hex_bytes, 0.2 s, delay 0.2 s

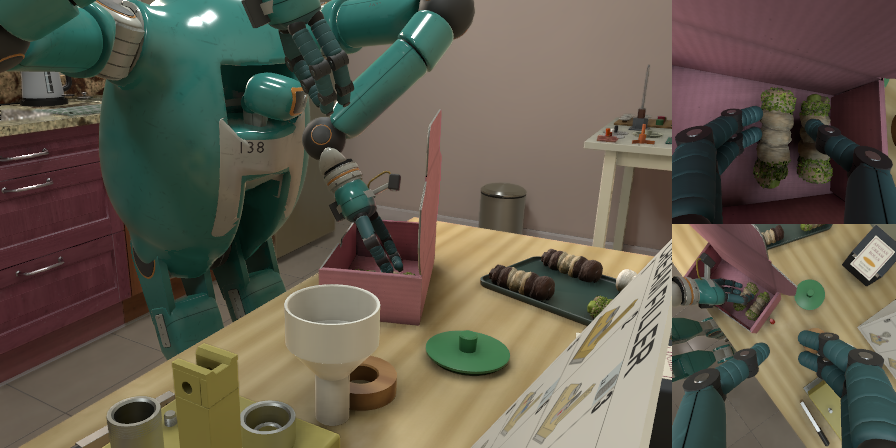R -13 67 721, 36 92 17, 42 0 -91, 28, tips 0 -23 145, 12 22 146, -12 22 146. L 84 353 907, 45 81 -38, -20 -32 -93, 42, tips 0 30 146, 12 -28 147, -12 -30 147. Base. Camera 403, 0 30 95, 100 0 0

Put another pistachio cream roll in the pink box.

800800800800800800C7E8008008008008008008008008007FE86D828800800800AB2800800800800800800800800800800800800
